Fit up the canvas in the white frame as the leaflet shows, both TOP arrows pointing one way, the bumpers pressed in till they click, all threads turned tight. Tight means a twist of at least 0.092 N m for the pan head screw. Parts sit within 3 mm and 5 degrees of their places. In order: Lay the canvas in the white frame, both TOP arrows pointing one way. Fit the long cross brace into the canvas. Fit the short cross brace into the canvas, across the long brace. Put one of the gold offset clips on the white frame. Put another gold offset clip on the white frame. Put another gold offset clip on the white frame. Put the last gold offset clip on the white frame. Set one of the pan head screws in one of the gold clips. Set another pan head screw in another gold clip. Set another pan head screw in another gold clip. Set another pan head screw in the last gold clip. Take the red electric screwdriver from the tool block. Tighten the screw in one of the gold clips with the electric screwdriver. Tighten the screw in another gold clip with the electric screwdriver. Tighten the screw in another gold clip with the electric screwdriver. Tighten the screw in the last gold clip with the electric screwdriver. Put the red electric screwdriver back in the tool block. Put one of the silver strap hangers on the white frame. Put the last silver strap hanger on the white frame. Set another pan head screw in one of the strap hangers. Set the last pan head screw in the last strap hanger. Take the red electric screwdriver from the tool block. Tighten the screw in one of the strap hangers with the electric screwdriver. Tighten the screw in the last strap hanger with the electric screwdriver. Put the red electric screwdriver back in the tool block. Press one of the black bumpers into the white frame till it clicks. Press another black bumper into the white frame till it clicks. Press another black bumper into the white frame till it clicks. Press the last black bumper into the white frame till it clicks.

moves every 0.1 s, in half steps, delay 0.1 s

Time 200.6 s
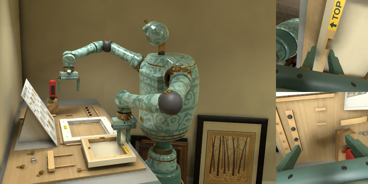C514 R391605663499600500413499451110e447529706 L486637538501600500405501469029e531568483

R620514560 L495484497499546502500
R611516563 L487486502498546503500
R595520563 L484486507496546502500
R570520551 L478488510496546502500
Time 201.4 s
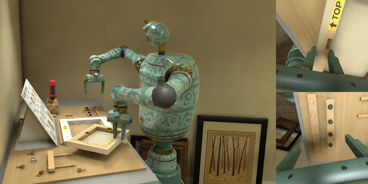C514 R425611684498600499413498451110e473542738 L480632540501600499407501538029e524562485

L473494498498546503500
L469494501501546503500
L465494505501548503500e475482511
L461494507501546503500
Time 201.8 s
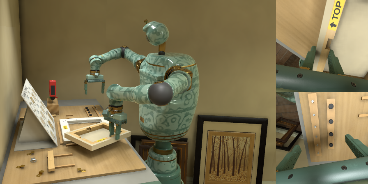C514 R426611684498600500413499451110e473542738 L474631540500600499430501571029e519559487

L459492511501546503500
L457494514499548502500
L453494516498548503500
L451494520501546503500
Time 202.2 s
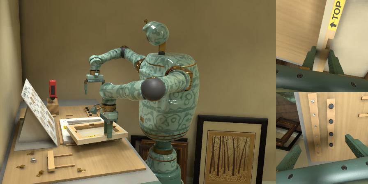C514 R426611684498600500413499451110e473542738 L465631542501600499459502591029e510557492

L450494522501546503500
L448494525501546503500
L446492528501548503500
L445492535502548501500
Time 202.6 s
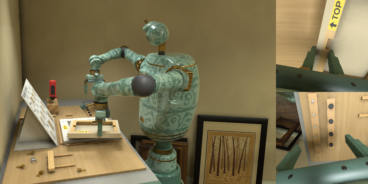C514 R426611684498600500413499451110e473542738 L455630546500600498489502599029e504555497

L444494536501548503500
L443494538501548503500
L445494542502546501500
L445494546502546501500
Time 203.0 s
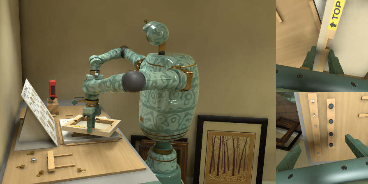C514 R426611684498600500413499451110e473542738 L443629553500600499525501597029e494554506

L444496551501548503500
L446494552499548502500
L447494555500548500500
L447494559502548501500
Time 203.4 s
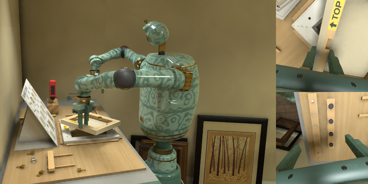C514 R426611684498600500413499451110e473542738 L431629564500600498557502582029e484554519

L448496560502546501500
L450494566501548503500
L453494568499546502500
L462494561500540500500
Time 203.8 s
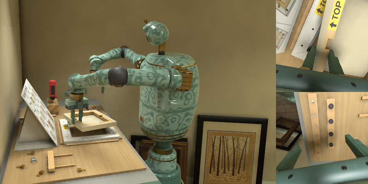C514 R426611684499600500413499451110e473542738 L420628576500600498582501557029e477555536

L470496550502532501500
L484498528502518501500
L495498509
hold
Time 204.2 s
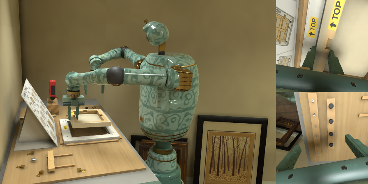C514 R426611684499600500413499451110e473542738 L414628587499600498593502536029e474557550

L503496499501502498500
hold
L502496501502500497500
hold
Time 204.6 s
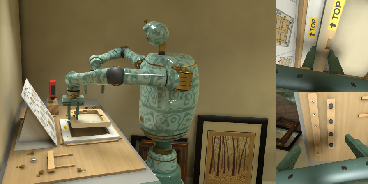C514 R426611684499600500413499451110e473542738 L414628587499600498594501535029e474557550

hold
L503498499
hold
Re501508503
R503498499 L503496499
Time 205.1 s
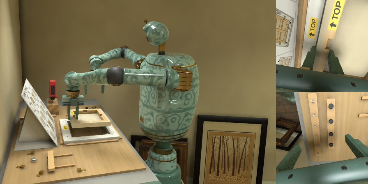C514 R426611684499600500413499451110e473542738 L414628587500600499594500535029e474557550

hold
R502498501
hold
hold
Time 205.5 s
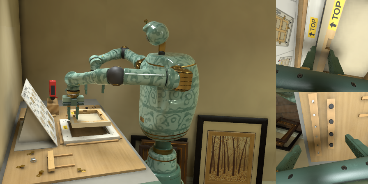C514 R426611684499600500413499451110e473543739 L414628587500600499594500535029e474557550

hold
L504496500
Re502508501 Le499500495
R501496498e502516501 Le497504494
Re503524502 Le496506491
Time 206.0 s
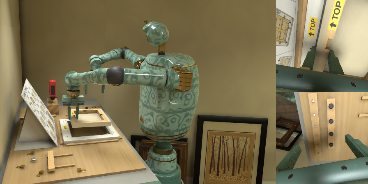C514 R426611684499600500413499451110e473545739 L414628587500600499594500535029e474557549

Re503524502 L500494500e494506490
Re503528502 Le494508490
Re502530501 L503494499501502498500e495510488
Re501532503 Le495512488
